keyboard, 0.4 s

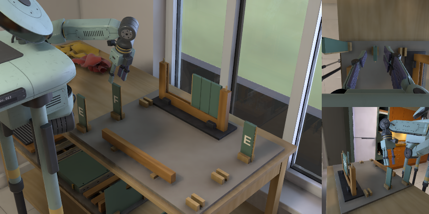R -170 825 1587, -24 94 25, 71 0 70, 45. Base. Camera 1036, 1 52 85, 100 -1 0

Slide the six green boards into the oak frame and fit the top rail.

> f43
